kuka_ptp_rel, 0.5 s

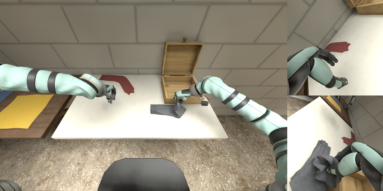R joints 38 60 -34 104 109 -73 -13, 465 -206 952, 2 4 -100, 36 93 5, 0, tips 13 28 105, 18 40 105, 3 38 105. L joints 96 70 -100 129 68 -70 109, 452 173 1013, 0 0 -100, -100 9 0, 45, tips 13 -11 104, 17 -68 105, 3 -69 105. Torso joints 299. Base. Head 0 45. Camera 112 0 1425, 65 0 -76, 0 -100 0

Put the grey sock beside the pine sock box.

R: PTP_REL {A1 6.16, A2 -14.69, A3 -7.88, A4 -14.19, A5 -0.53, A6 -5.01, A7 -12.64}
L: PTP_REL {A1 0.08, A2 0.05, A3 0.03, A4 0.01, A5 0.13, A6 0.00, A7 -0.08}
L: GRIP(45.0)
